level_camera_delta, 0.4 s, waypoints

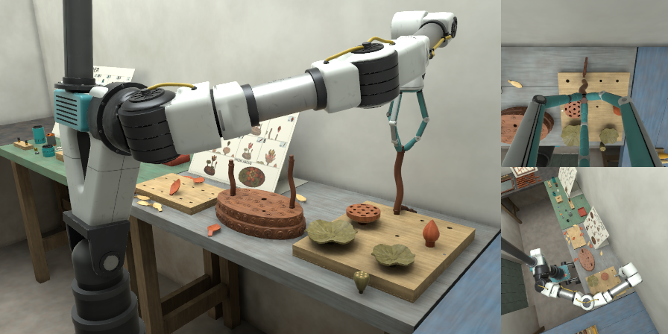R 376 325 1126, 0 100 0, 29 0 -96, 9, tips 0 -11 198, 9 5 199, -10 5 199. Base. Camera 543, -1 31 95, 100 4 0

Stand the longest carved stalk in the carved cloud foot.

R500469500500500500491t500515495i480489491m519489492
